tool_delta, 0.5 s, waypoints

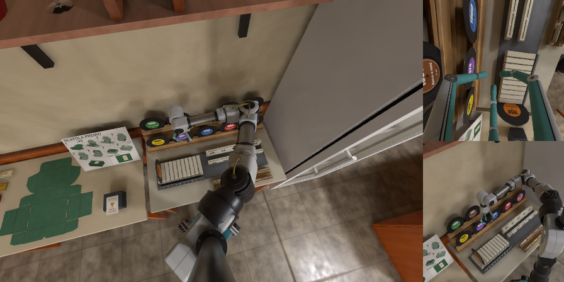R -180 1022 501, 2 100 1, -17 1 -99, 32, tips 0 -22 199, 20 12 200, -19 11 199. Base. Head -49 64. Camera 1270, 0 90 43, 100 0 0

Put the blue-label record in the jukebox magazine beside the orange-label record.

R615352525499499573499t500501500i501500500m500500500 B500500500 E501500
